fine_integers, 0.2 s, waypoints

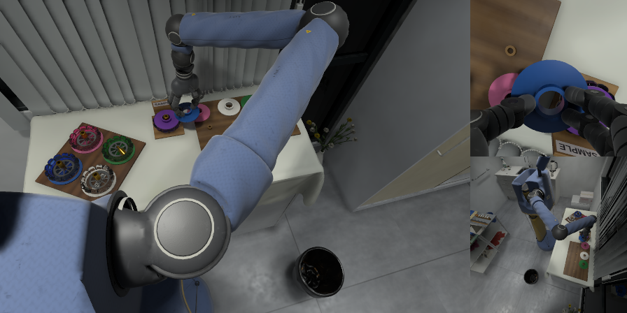R 721 -246 1027, -1 3 -100, -38 92 3, 34, tips 0 -28 176, 15 29 178, -15 28 178. Base. Camera -48 -267 1908, 50 -14 -86, -16 -99 7
72056,-24597,102708,6059,-30788,-490,3375,0,-2769,17637,1517,2920,17795,-1517,2791,17787,0,0,0

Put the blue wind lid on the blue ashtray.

69669,-17810,102866,6067,-30749,-604,1859,0,-1911,17418,1517,2196,17572,-1517,2064,17564,-1,5,1
